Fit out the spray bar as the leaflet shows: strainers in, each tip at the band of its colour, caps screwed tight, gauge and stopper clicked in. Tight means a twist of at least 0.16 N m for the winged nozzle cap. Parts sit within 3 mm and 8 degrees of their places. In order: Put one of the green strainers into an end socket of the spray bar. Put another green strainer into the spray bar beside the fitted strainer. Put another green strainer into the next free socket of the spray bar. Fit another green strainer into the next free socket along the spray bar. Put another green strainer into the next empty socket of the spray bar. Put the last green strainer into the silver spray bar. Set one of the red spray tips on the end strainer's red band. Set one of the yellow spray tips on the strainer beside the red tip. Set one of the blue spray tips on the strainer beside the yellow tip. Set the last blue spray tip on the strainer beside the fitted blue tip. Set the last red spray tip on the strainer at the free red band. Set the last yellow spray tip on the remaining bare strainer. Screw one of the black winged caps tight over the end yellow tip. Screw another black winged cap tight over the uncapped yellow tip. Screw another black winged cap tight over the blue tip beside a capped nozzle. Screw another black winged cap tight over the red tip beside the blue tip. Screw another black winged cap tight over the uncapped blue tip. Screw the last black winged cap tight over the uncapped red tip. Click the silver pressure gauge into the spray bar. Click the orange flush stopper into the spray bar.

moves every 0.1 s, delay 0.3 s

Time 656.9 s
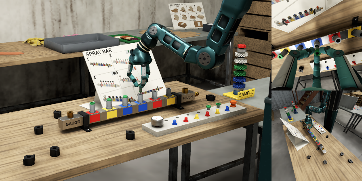C516 R506621704500600500598500479015t500485652i514508652m486508652e573582661

R500513500
R500515500t500506497i492496496m508495496
R500513500t500502499i497499499m503498499
R500510500t500499500i501500500m499500500
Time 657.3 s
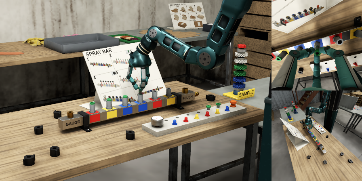C516 R505625704500600500598500479015t500485652i514508652m486508652e573582660

R500507500t500499500i501501500m499501500
Rt500498500i501501500m498501500
R500501500t500498500i502501500m498501500
R500501500t500494500i505503500m495503500
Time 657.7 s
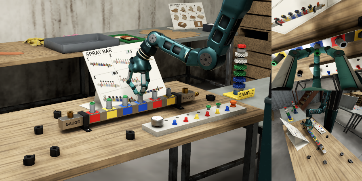C516 R505630704500600500598500479018t500484652i516509653m485509652e574582660

Rm495503500
Ri503502500m497502500
R500499500t500498500i501500500
R500495500
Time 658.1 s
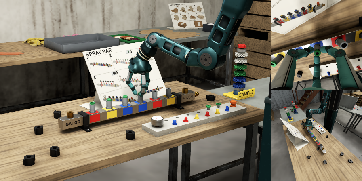C516 R505630704500600500598500479025t500480652i519511652m482510652e574582660

R501489500
R505481500500502500500
R512477501500505500500
R525478501500507500500
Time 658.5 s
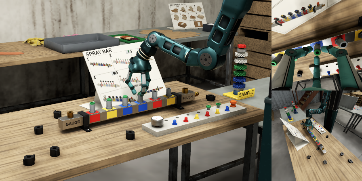C516 R505629704500600500598500479030t500477652i521512653m480512652e574582660

R538482501500509500500
R548490502500510499500
R553499502500511499500
R554506502500511499500
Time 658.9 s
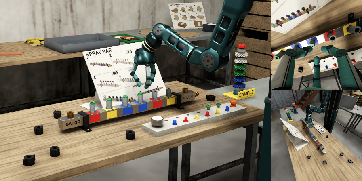C516 R513620704499600500596501472030t500477652i520512653m480512652e576583659

R552511502500511499500
R551515502500511500500
R550519502500511500500
R550521502500510499500
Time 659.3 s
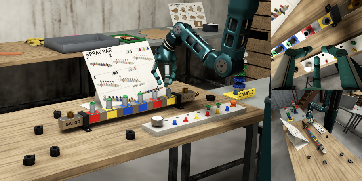C516 R535620704500600500590500457030t500477652i520512653m480512652e589587651

R549522502500510499500
R548523502500511499500
R547523502500511499500
R542521501500509499500
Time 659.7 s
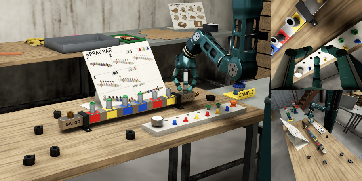C516 R557628705500600500582500443030t500477652i520512653m480512652e599588639

R535517501500508499500
R523511501501505499500
R513507500501503499500
R506503500
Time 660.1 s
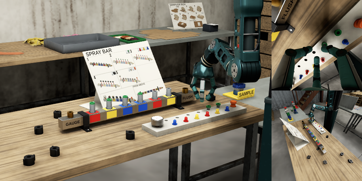C516 R576637705500600499573500431030t500477652i520512653m480512652e600587629

R503501501500501500500
hold
hold
R500500500
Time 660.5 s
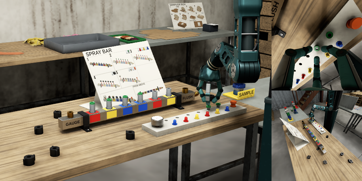C516 R581640705500600500570500428030t500477652i520512653m480512652e599587627

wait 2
R500506500
R500512501t500503500i497499500m502499500
R500513500t500505500i496497500m504498500
R500510500
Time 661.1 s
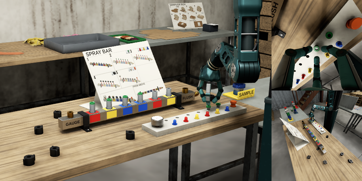C516 R582640705500600500569500428030t500477652i520512653m480512652e598587627

R500507500t500505500i495497500m504498500
R500504500t500505500i495497500m504498500
Rm504498500
Rt500502499i496498498m504498498
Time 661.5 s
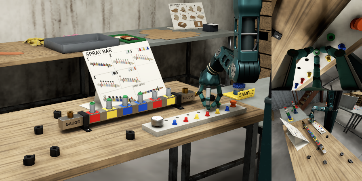C516 R582645705500600500569500428022t500481652i517510653m483510652e598587627

Rt500505497i492496495m508496496
Rt500508495i489494493m511494493
R500499500t500508496m510494495
R500495500m509495495
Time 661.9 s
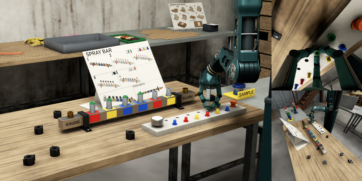C516 R582646705500600500569500428017t500484653i514508653m485509653e598587627

R500490500
R499482500500499500500
R495475501500498500500
R485471503500496500500
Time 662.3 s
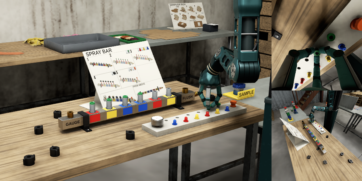C516 R582644705500600500569500428015t500485652i514508652m486508652e598587627

R474470504500494500500
R463473505499493500500
R456476507499492500500
R452481508500492500500
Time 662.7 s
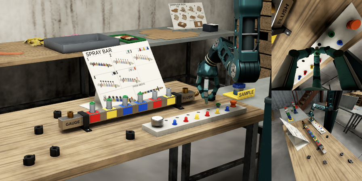C516 R577634706500600501572500431015t500485652i514508652m486508652e599587628

R451485508500492500500
R450488507500492501500
R449491507500493501500
R449494507500493501500
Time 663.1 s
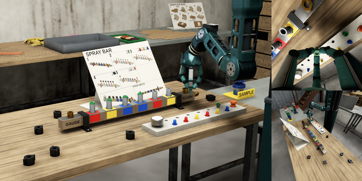C516 R559624709501600500580500440015t500485652i514508652m486508652e598588640

R450496507500492501500
R456499506500493501500
R465501505500495500500
R477501503500497500500
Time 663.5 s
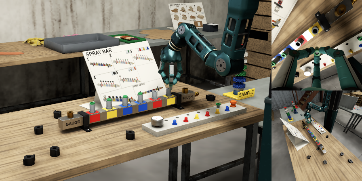C516 R537621713500600500586500449015t500485652i514508652m486508652e589587652

R487500502500498501500
R494500501
hold
hold
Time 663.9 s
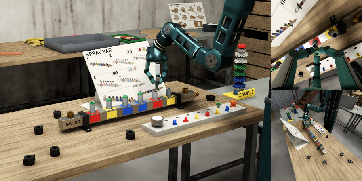C516 R523621715501600500589499455015t500485652i514508652m486508652e581584660

R500501500
hold
R500500500
hold
hold
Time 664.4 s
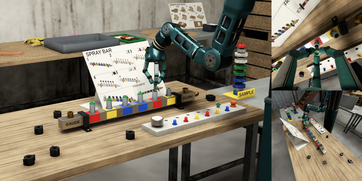C516 R522621715500600500590500456015t500485652i514508652m486508652e580584660

R500502500
R499505501
R499508500
R499509500
R500513500
R500515500t500505498i493495496m507496497
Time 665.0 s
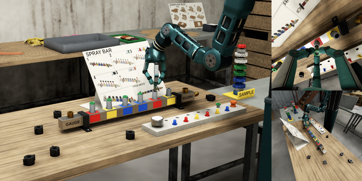C516 R522622715500600500590500456015t500485652i514508652m486508652e580584660

R501514500t500502499i497498499m502499499
R500510499t500499500i501500500m499500500
R500506500t500499500m499501500
R500503500t500498500i502501500m499501500
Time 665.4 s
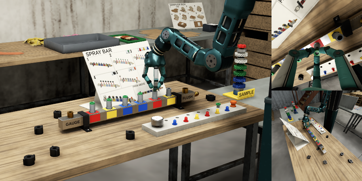C516 R522627715500600500590500456015t500485652i514508652m486508652e581584660

Rt500498500i502501500m498501500
Rt500496500i504502500m497502500
R500501500m496502500
Rt500497500m498501500
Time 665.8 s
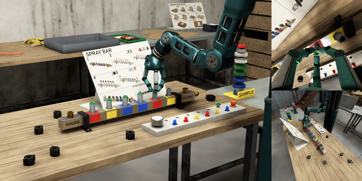C516 R522630715500600500590500456019t500483652i516509652m484509652e581584659

R500499500t500498500m499501500
R500495500t500498500
R501490500
R504483500i501500500m499500500
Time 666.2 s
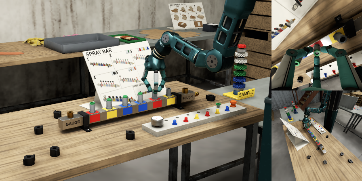C516 R522631715500600500590500456027t500479652i519511652m481511652e581584659

R510478500
R522478500
R534482500
R545490500
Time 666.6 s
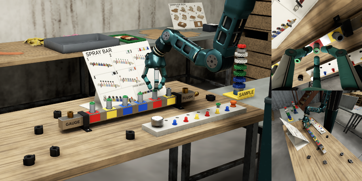C516 R523627715500600500590500456028t500477652i519511652m481511652e581584659

R550499500
R551507500
R550512500
R549516500
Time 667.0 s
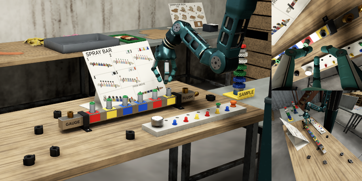C516 R536619715500600500590500456029t500477652i520512652m480511652e587586656

R548519500500499499500
R547521500
R547522500
R547522500
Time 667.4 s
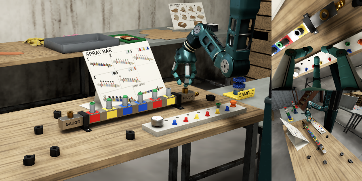C516 R558624715499600500590501456029t500477652i520512652m480511652e595588648

R545522500
R539519500
R532515500
R522510500
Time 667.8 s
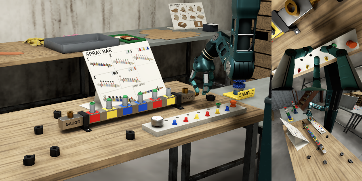C516 R578633714499600500590501456029t500477652i520512652m480511652e597588642

R513506500
R506503500
R503501500
hold
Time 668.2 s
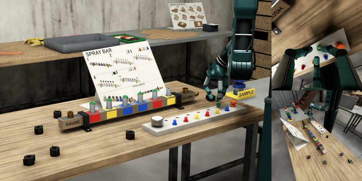C516 R592639714499600500590501456029t500477652i520512652m480511652e598588641

hold
hold
hold
hold
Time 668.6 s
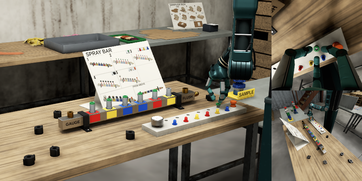C516 R594640714500600500590500456029t500477652i520512652m480511652e598588641

R500505500
R500511500t500502500i498499500m501499500
R499513500t500504500i496498500m503498500
R499511500
R500507500t500504500i496498500m503498500
R500503500t500504500i496498500m503498500
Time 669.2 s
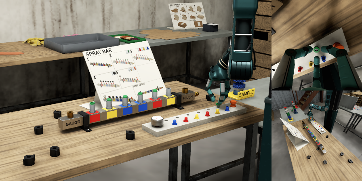C516 R594642714500600500590500456029t500477652i520511652m480511652e598588641

R500501500t500504500i496498500m503498500
Rm504498500
Rt500501499i497498498m502499499
Rt500504498i493496496m506496497
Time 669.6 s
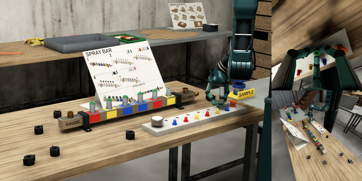C516 R594646714500600500590500456020t500482652i516509652m484509652e598588641

R500499500t500508496i489494494m510494494
R500495500
R500488501i491495495
R498479501
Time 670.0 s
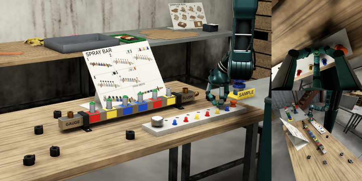C516 R594646714500600500590500456016t500483652i514508652m485509652e598588641

R493472502
R480469504m508495496
R467468507
R456472509
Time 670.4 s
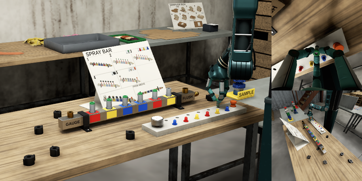C516 R593639714500600500590500456015t500484652i513508652m486508651e598588641

R450477511
R448482511
R447486511
R446490511
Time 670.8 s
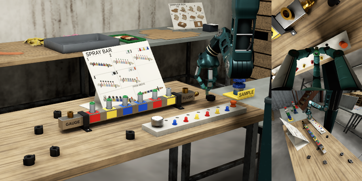C516 R578627717501600500590499456015t500484652i513508652m486508652e597588646

R446493511
R451497510
R459499508
R473501506
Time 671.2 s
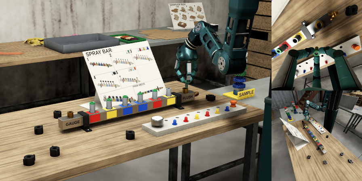C516 R555621723501600500590499456015t500484652i513508652m486508652e593586656

R485501503i492494496m508494496
R493501501i492494496m508494496
R497500501i492494496m508494496
Rm508494495
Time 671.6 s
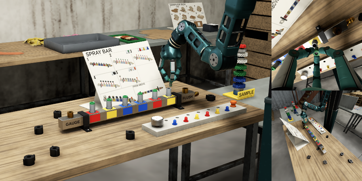C516 R540621726501600500590499456015t500484652i513508652m486508652e586584663

Ri492494495m508494495
R500500500i492494495m508494495
Ri492494496m508494496
Ri492494496m508494496
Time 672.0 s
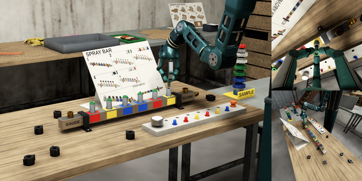C516 R539621726500600500590500456015t500484652i513508652m486508652e585584664

Ri492494496m508494496
Ri492494495m508493495
Ri492494495m508493495
Ri492494495m508493495
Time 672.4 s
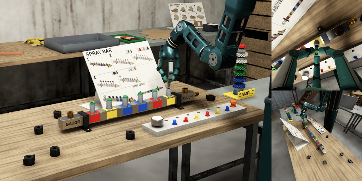C516 R539621726500600500590500456015t500484652i513508652m486508651e585584664

R500502500i493494496m508493496
R500505500i493494496m507493496
R501508500i493494496m507493496
R500509500i493494496m508493495
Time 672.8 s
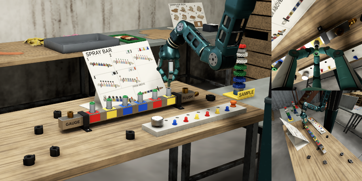C516 R539621727500600500590500456015t500484652i513508652m486508651e585584664

R500512500i493494496m508493495
R500515500t500506497i494495497m506495497
R501514500t500502499i498498499m502498499
R501511500t500499500i501500500m499500500
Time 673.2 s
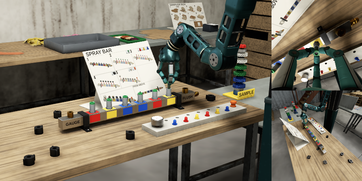C516 R539625727500600500590500456015t500484652i513508652m486508651e585584663

R500506500i501501500m499501500
R500503500t500498500i501501500m498501500
Rt500497500i502501500m498501500
Rt500496500i503502500m497502500
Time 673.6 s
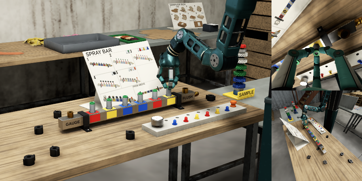C516 R539630727500600500590500456018t500483652i514508652m485509652e586584662

Rt500496500
Rt500498500m499501500
R500499500t500499500i502501500m499501500
R500494500t500499500i502501500
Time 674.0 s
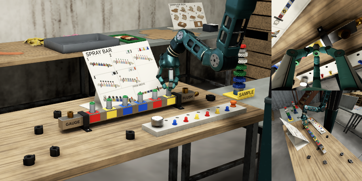C516 R539631727500600500590500456024t500479652i517510652m482510652e586584662

R500488499500499500500t500502501i500500501m501499501
R501479496500494500500t500502500i497498499m502499500
R502473490500487500500t500505498i492496497m506496497
R504474481500483500500t500501500i499499500m501499500
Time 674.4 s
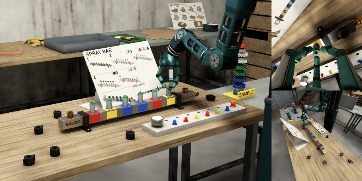C516 R539629727500600500590500457028t500478652i519511652m481511652e586584662

R507479473499482500500
R509487468499481500500
R509494466500481500500i502501501
R508501465499481500500
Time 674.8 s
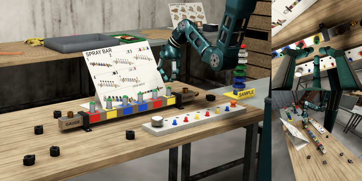C516 R540619721500600501597500475020t500481652i515509651m484509651e586584662

R508505464499481500500
R508509465499481500500
R509512467499481499500
R509515468500481499500
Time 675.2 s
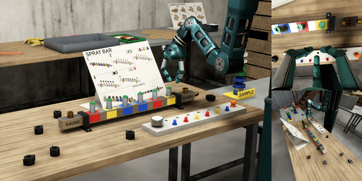C516 R544617706500600500600500503023t500480652i517510653m483510652e590586655

R508518468500481500500
R507520469499482500500
R507521470499482500500
R508521471499481500500
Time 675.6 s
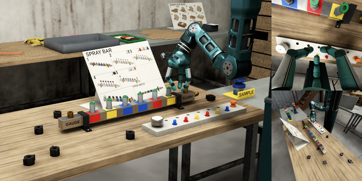C516 R547622691500600501595500531023t500480652i517510653m483510652e595588645

R508522472500481500500
R507522473500482500500
R506521475500483500500
R504516482499487500500
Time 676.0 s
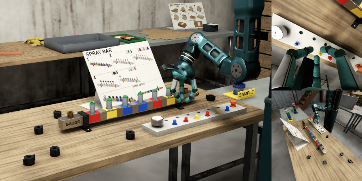C516 R550631679500600500583500556023t500480652i517510653m483510652e601588636

R503510489499492500500
R502504495
R501502498500499500500
hold
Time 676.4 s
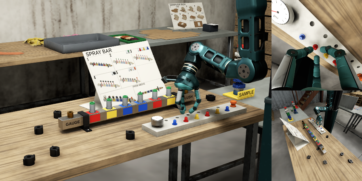C516 R552639669500600500569500573023t500480652i517510653m483510652e605587631

hold
hold
hold
hold
R499507500
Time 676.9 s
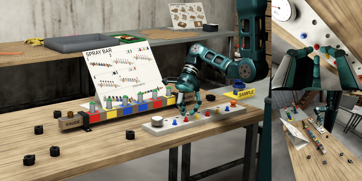C516 R553640668500600500567500574023t500480652i517510653m483510652e606587630

R499514500t500503500i497498500m502499500
R500515499t500505500i495497500m504498500
R501513500t500505500
R501509500t500505500i495497500m504498500
R500504500t500505500i495497500m504498500
